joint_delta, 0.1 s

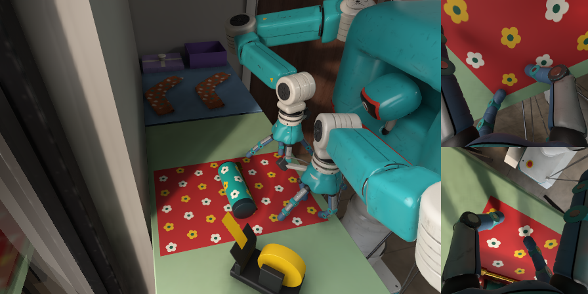R joints 75 40 -83 128 74 -82 29, 297 -104 15, 0 1 -100, 27 96 1, 42, tips 0 -27 123, 93 0 111, 0 28 123, -96 0 108. L joints 82 33 -88 122 -103 77 29, 299 67 12, -1 -1 -100, 22 -98 1, 41, tips 0 27 123, 96 0 108, 0 -27 123, -96 0 108. Torso joints 433. Camera 628 428 528, -21 -76 -62, -96 27 1

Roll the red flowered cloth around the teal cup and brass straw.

R493496493493490504497501t500500500i503500497m500500500r500500500 L493498493494490495497501t500500500i500500500m500499500r500500500
